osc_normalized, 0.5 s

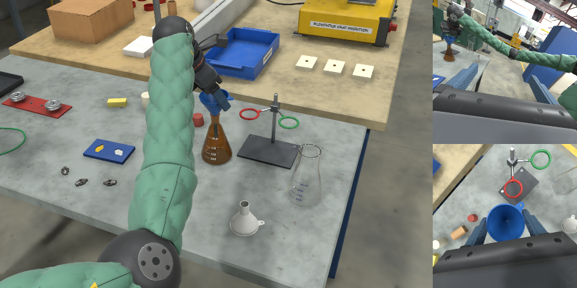R 1074 -348 1044, 39 -27 -88, -56 -83 0, 72. L 639 128 1205, 3 -100 -7, -99 -4 15, 110. Camera 279 -718 1585, 71 34 -62, 40 -91 -3

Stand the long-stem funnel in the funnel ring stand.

[0.002, -0.006, 0.349, 0.000, 0.000, 0.000, -0.20, 0.000, 0.000, 0.000, 0.000, 0.000, 0.000, -1.00]
